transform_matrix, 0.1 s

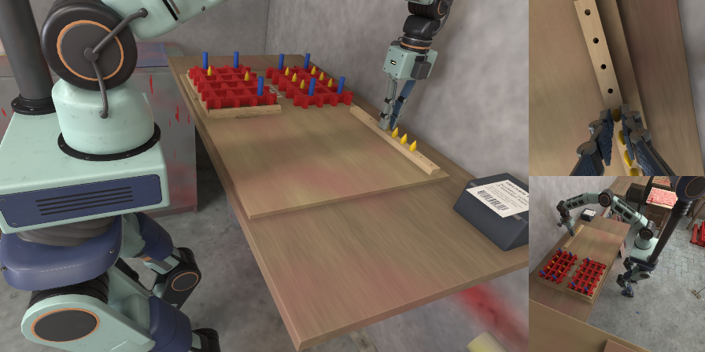R 679 75 916, 0 -1 -100, 100 0 0, 13. Base. Camera 64 -506 1273, 35 73 -59, 93 -36 10
matrix: 0.000 1.000 0.003 0.679 1.000 0.000 -0.014 0.075 -0.014 0.003 -1.000 0.916; gripper: 0.013
base: 0.000 0.000 0.000

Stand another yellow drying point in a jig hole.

matrix: 0.000 1.000 0.002 0.679 1.000 0.000 -0.014 0.075 -0.014 0.002 -1.000 0.917; gripper: 0.000
